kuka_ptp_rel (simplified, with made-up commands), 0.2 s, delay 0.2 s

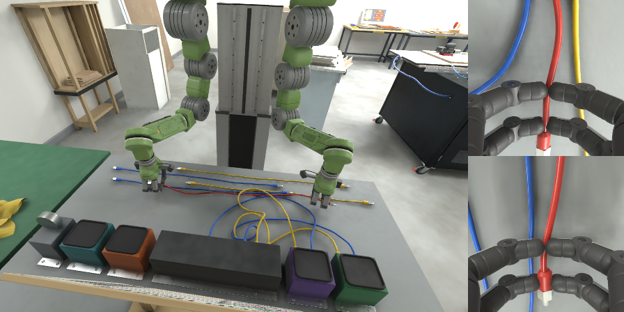R joints 20 -24 32 91 122 140 104, 319 -302 27, -17 -1 -99, 99 3 -17, 0, tips 19 -8 130, 18 7 130, -18 11 129, -18 -13 130. L joints 26 -13 3 113 124 138 86, 307 328 26, -9 3 -100, -96 25 9, 0, tips 18 9 131, 18 -7 131, -18 -8 131, -18 8 132. Torso joints 808. Base. Camera 899 58 662, -79 -8 -61, -12 99 3

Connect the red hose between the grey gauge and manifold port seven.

R: PTP_REL {A1 -0.01, A2 -0.07, A3 0.07, A4 0.06, A5 -0.07, A6 0.09, A7 -0.07}
